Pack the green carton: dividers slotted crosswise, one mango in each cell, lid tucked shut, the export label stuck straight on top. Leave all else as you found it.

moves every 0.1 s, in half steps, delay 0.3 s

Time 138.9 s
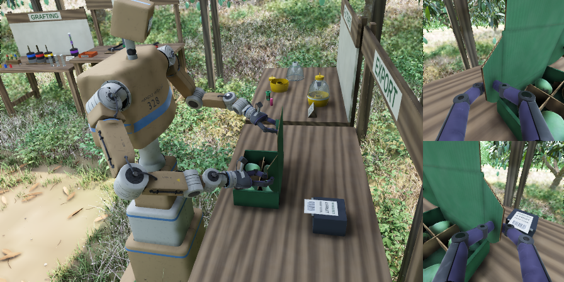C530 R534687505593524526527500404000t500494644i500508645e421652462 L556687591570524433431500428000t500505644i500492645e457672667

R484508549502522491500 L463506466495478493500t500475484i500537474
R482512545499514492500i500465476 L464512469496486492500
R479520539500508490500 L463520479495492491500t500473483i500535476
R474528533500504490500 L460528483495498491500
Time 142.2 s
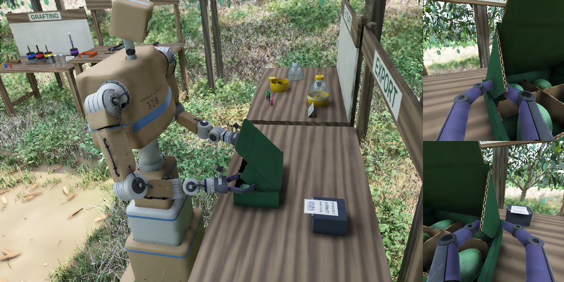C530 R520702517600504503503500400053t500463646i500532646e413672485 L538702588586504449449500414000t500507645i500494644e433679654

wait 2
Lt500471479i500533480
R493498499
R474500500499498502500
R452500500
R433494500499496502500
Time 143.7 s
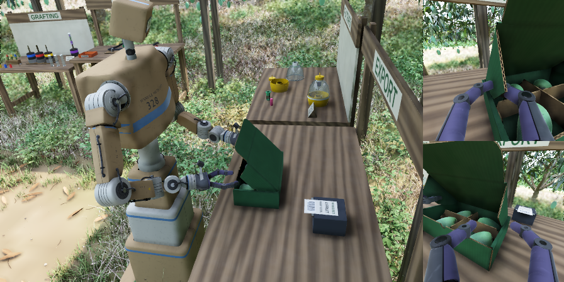C530 R500695523597511522523489403062t500461646i500539647e402663468 L538702588586504449449500414000t500507645i500494644e433679654

R489450550476466504500
R498442554472470500500 Lt500470478
R505432561468474495500
R510426564468478492500
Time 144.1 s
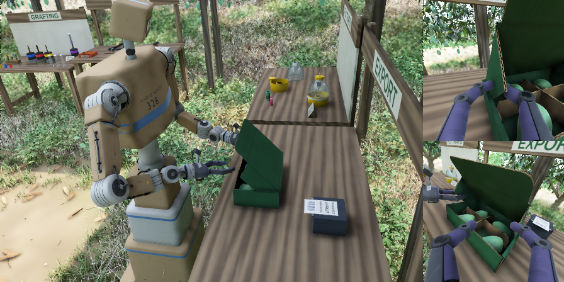C530 R496687533588521542546477414062t500461646i500539647e406654459 L538702588586504449449500414000t500507645i500494644e433679654

R513424567466478491500e573476505
R515426565466480491500e585468509
R517424565467480489500e598456514
R531428561469482491500
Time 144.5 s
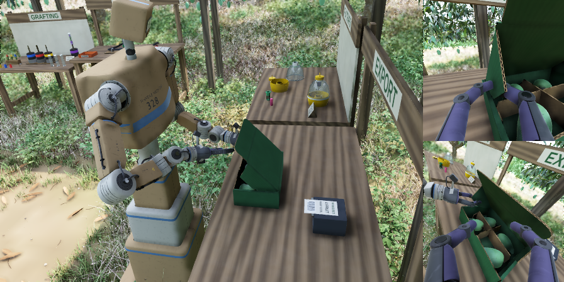C530 R497674545581528551559458431062t500461646i500539647e417650459 L538702588586504449449500414000t500507645i500494644e433679654

R547436553471486492500
R567448541477492494500
R576462530481498495500 Li500531482
R575474524485500496500
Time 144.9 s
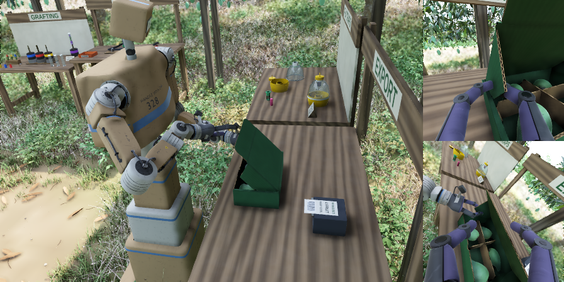C530 R503659558576535555563439451062t500461646i500539647e439638463 L538702588586504449449500414000t500507645i500494644e433679654

R568486518487500497500
R549506509
R528520500494502501500
R510518497
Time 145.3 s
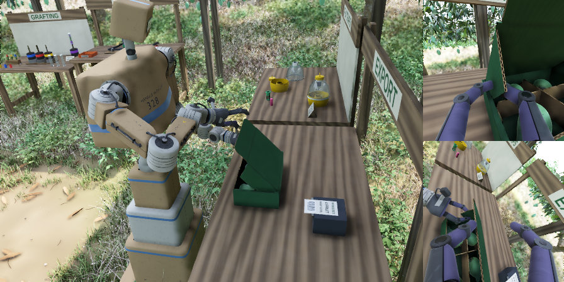C530 R518653564577538551561432460062t500461646i500539647e452629472 L538702588586504449449500414000t500507645i500494644e433679654

R501504498500502500500
hold
hold
R489510504499502502500e500502503
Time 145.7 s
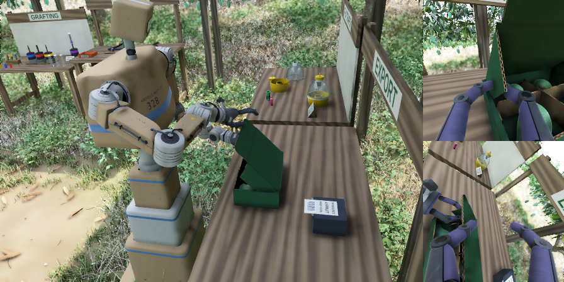C530 R524656564577540549561430462062t500461646i500539647e453630474 L538702588586504449449500414000t500507645i500494644e433679654

R482524506499504502500e498512503
R478534508497506500500e495522506
R477540507496506502500 Lt500470477i500531483
R479542507496506502500t500497501
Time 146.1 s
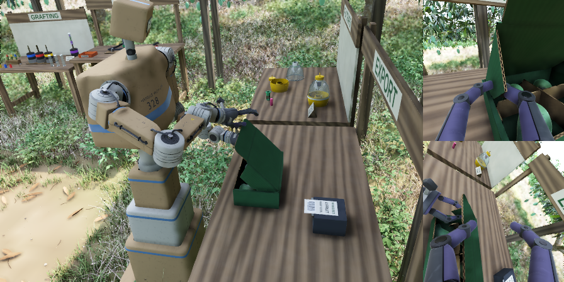C530 R523657564577541548561431461061t500461646i500539647e453631474 L538702588586504449449500414000t500507645i500494644e433679654

R486544504496508502500
R490546503494510501500t500495501
R497548500494510501500
R500548500494508501500t500494501
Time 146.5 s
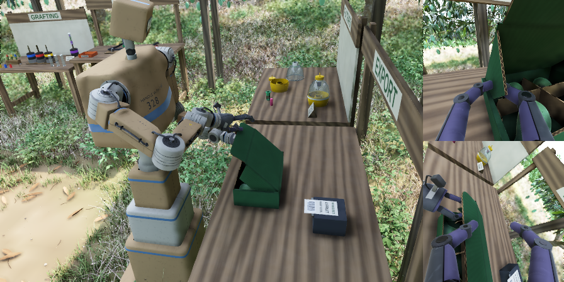C530 R519665565579543545560431460059t500463646i500539647e452636476 L538703588586505449449500414000t500506645i500493645e433679653

R505546497494508501500t500493501e502516517
R512546494496510502500t500492501e503514518
R518544494494510501500e504514521
R521538493494508501500t500492500e505510522
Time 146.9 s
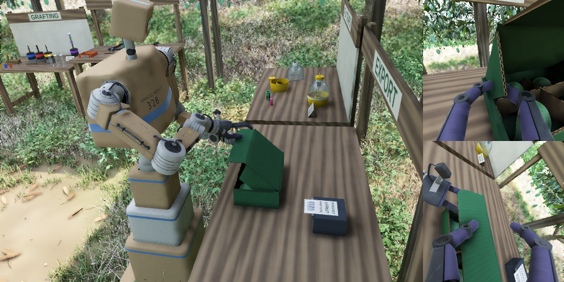C530 R519673566580545539559431458058t500464646i500539647e451641479 L538703588586505449449500414000t500506645i500493645e433679653

R523532493493508499500t500492500
R518520494493510499500t500494500
R508506496494510501500
R490488503498508503500t500499500
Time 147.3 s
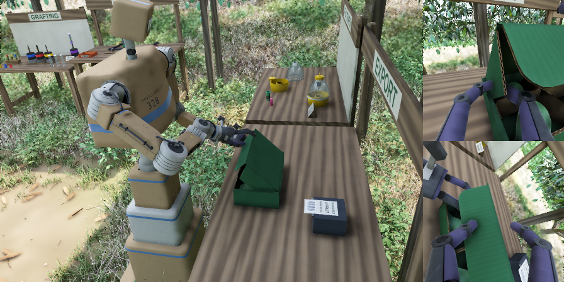C530 R522681564582547533557431456063t500459646i500539647e452643483 L538702588586505449449500414000t500506645i500493645e433679653

R475478506501508506500t500501500
R473480504507504511500t500503500
R480492502512502514500t500503500
R487498500513500516500t500503500
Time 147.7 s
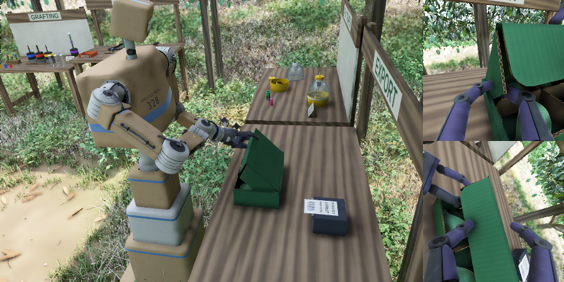C530 R523682564583550527556431455067t500455646i500539647e452645485 L538702588586505449449500414000t500506645i500493645e433679653

R490500500510500513500t500503501
R494500498507500508500
hold
R498498499
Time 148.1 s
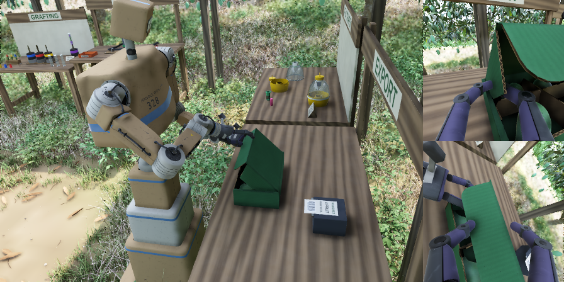C530 R519681565578555530562440449063t500459646i500539647e447651486 L538702588586505449449500414000t500506645i500493645e433679653

hold
Rt500500499 Lt500476483i500524488
Lt500491495i500509497
Lt500501500i500499500
Lt500503500i500497500
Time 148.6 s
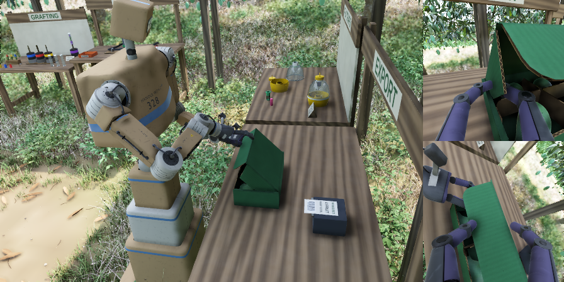C530 R519681565576557531564443448062t500461647i500539647e446652486 L538702588586505449449500414000t500506645i500493645e433679653

Lt500504500i500495500
Lt500511500i500490501
Li500489501
Lt500507501i500493501
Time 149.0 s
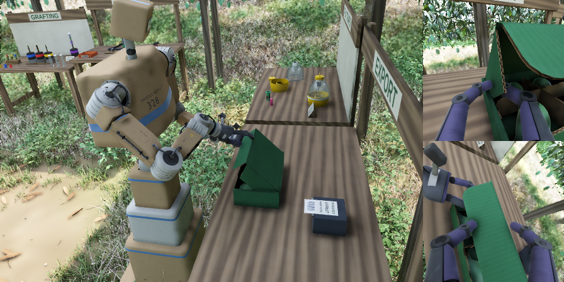C530 R519681565576557531564443448062t500460646i500539647e446652486 L538703588586505448448500414003t500510645i500490645e433679654

Li500498501
hold
hold
hold
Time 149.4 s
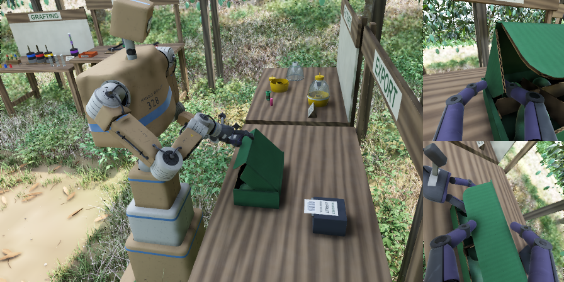C530 R519681565576557531564443448062t500460646i500539647e446652486 L538703588585505448448500414022t500520646i500481647e433679654

L496496502
Rt500501501 L481496511
L464496520
L454496529502502501500
Rt500501500 L455494531505506504500
L476494524511516509500
L495496516516522512500
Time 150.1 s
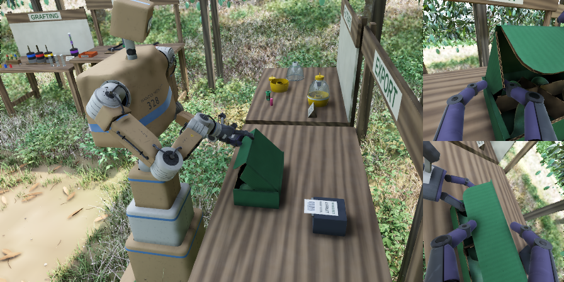C530 R519681565576557531564443448062t500460647i500539647e446652486 L533702590585506448448500414022t500520646i500481647e427679658

L507496513519526515500
L508496512520528516500
Rt500500499 L508496512520528516500
L508494512521528519500
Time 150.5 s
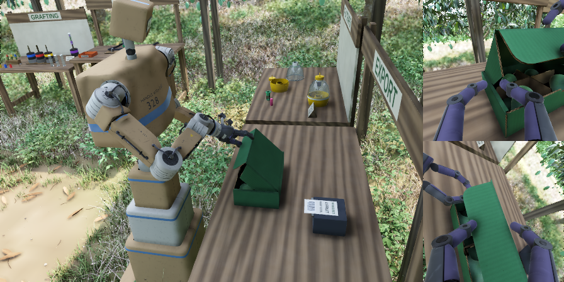C530 R518681565576557531564443448062t500461646i500539647e446652486 L529702595578516440439503421022t500520646i500481647e430677670

L507494511519528518500
L508496512522530517500
L508496512522530517500
L510496510522528517500
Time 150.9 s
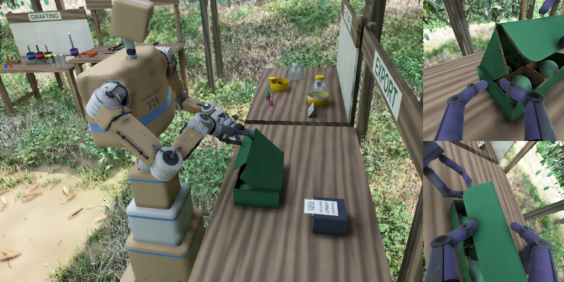C530 R519681565576557531564443448062t500461646i500539647e446652486 L531702597562534430424505435022t500520646i500481647e443672680

Rt500500501 L508494509520528516500
L512496507520526516500
L535496497517522514500
L559498483510514510500
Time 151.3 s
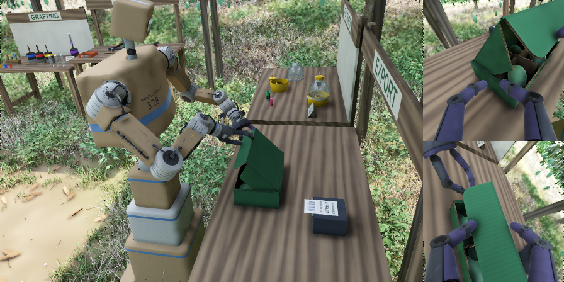C530 R519681565576557531564443448062t500461645i500539647e446652486 L532702599543551426412504452022t500520646i500481647e460664684

L563500469503508505500
L553504463
L531510468503500500500
L511514476
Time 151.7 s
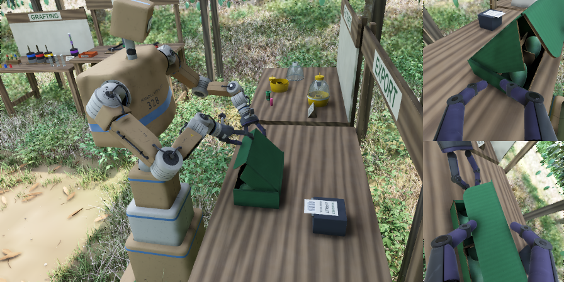C530 R519681565576557531564443448062t500461646i500539647e446652486 L541703598528561426407500464022t500520646i500481647e476657677

L501516486
L498514493
Rt500499500 L498508496
L497502498
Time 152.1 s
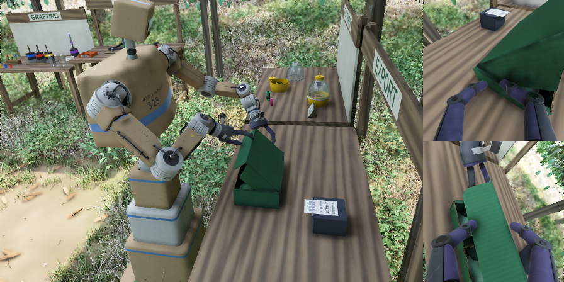C530 R519681565576557531564443448061t500461646i500539647e446652486 L547706592527562426406500465022t500520646i500481647e480657670

hold
hold
R501510498502500501500 Lt500502501
R502524497502500504500
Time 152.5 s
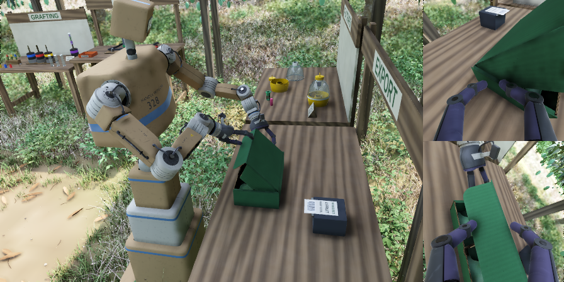C530 R519681565576557531564443448062t500461646i500539647e446652486 L547707592528561426406500465021t500518646i500481647e480657669

R505532497503502505500 Lt500503501
R507530495503502505500
R507530495505500504500
R508530493505500504500t500499500e500500497
R509530495505500507500
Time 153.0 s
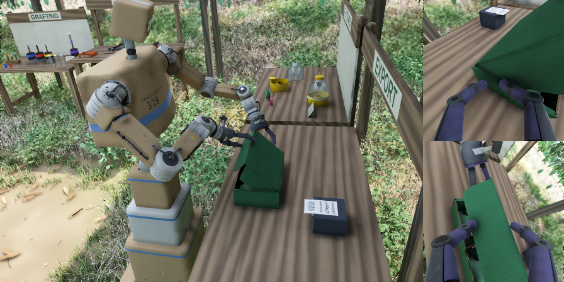C530 R519686565575559532565446447062t500461646i500539647e445653486 L547707592528561426406500465021t500519646i500481647e480657669

R511530493505500507500 Lt500503501
R511530493507500508500i500499500
R511530493507500508500t500501500
R509526495510500510500t500503500i500496500
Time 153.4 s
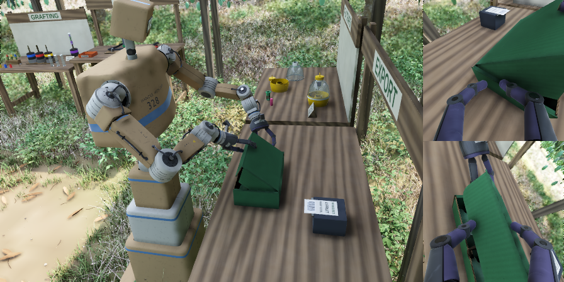C530 R521692564572561534567451445064t500459646i500540646e445654486 L547707592528561426407500465021t500519646i500481647e480657669

R505524497512498514500t500508499i500491499
R500520497512494514500 Lt500504501
R498514499510492513500
R498508499
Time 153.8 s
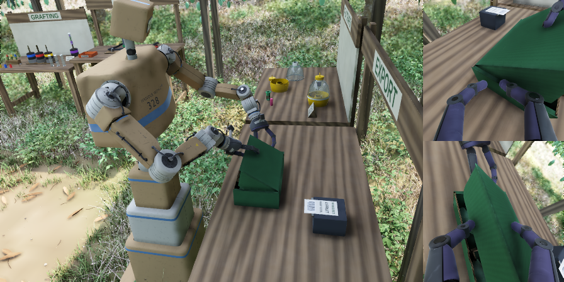C530 R523698563567563538571459443066t500458646i500540646e444655487 L547707592528561426407500464021t500519646i500481647e480657669

Rt500507500
hold
hold
R494502501505494507500t500503500i500496500 L495488506
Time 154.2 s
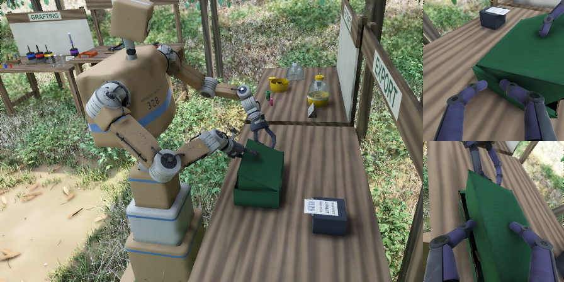C530 R523700563562565544576466444063t500459646i500538646e445655486 L547707591528561426407500464022t500520646i500481647e480657669

R489502501508490512500t500500499i500499500 L495476516
R482502503510484516500t500498500i500501500 L496458525t500501501
R476504504511480519500t500498500i500501500 L492450532t500498500
R474508500511478519500t500498500 L487442538t500497499
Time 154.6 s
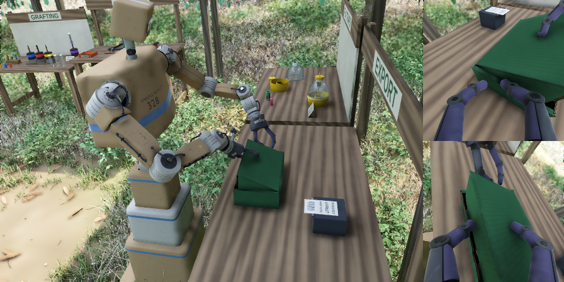C530 R522701564558566548579470446067t500457646i500541646e445654486 L547705593528562426407500464025t500522647i500481647e480657671

R477510500509478515500i500496500 L483440540
R480518499504484511500i500492500 L483446535
R480526502i500489500 L487460526
R483528502500496503500i500488500 L492476514
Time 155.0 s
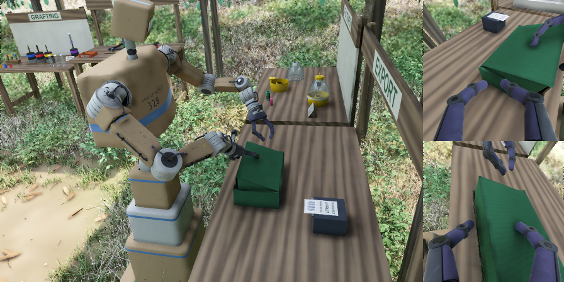C530 R518702564544568559588482456077t500456646i500550645e446652485 L545695600528562427407500464022t500520646i500481647e479654679

R485526503i500487500e499504504
R492520501i500489500
R494518501
R494510501
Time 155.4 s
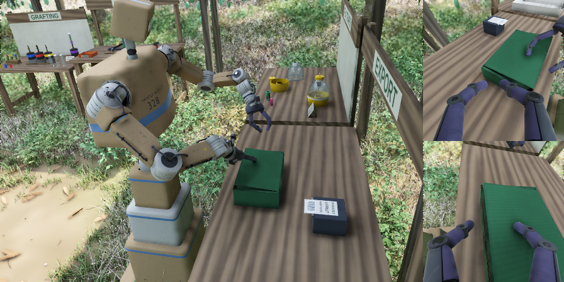C530 R515707564540568561590484459071t500456646i500543646e446653485 L544689604528562426407500464022t500520646i500481647e478652682

hold
Ri500496500
hold
Ri500497500
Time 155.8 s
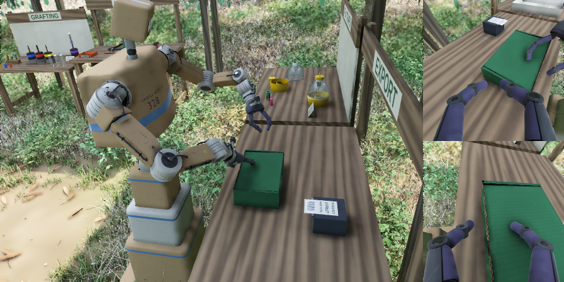C530 R515710564540568561590484459067t500456646i500539646e445653485 L544689604528562426407500465022t500520646i500481647e478652682

hold
Ri500498500 L497496498
L498496496
hold
Ri500499500
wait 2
R497472500t500512500i500487501 L482496516t500498500i500504499e491494521
R496446499500500500500i500488501 L464494535500502500500t500492497i500513495
R498432499496500492500t500512500i500488501 L446494554500504500500t500497499i500506498
